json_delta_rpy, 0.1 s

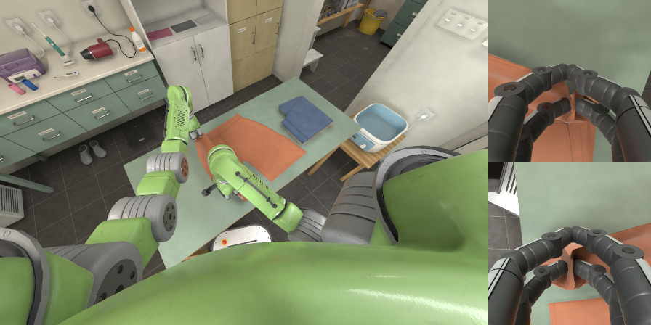R 305 17 153, -2 5 -100, 89 46 0, 0, tips 18 -2 147, 18 7 148, -18 9 147, -18 -9 146. L 645 135 108, -1 3 -100, 89 46 0, 0, tips 18 2 147, 18 -7 148, -18 -5 146, -18 12 146. Base. Head -12 63. Camera 96 -12 806, 44 -9 -89, -20 -98 0

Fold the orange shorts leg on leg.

{"right": {"position": {"x": 4.4, "y": -8.7, "z": 7.4}, "rotation": {"roll": 1.3, "pitch": 0.7, "yaw": 0.1}}, "left": {"position": {"x": 2.7, "y": -5.0, "z": 3.5}, "rotation": {"roll": 0.2, "pitch": 0.1, "yaw": 0.0}}}
